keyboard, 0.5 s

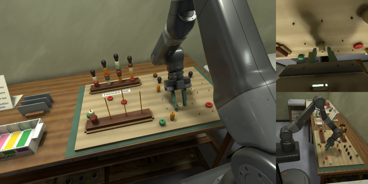R 151 487 510, 9 86 -49, 98 0 18, 37. Base. Camera 533, -6 61 79, 100 9 0

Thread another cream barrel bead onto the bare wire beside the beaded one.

> f9 w1 x18
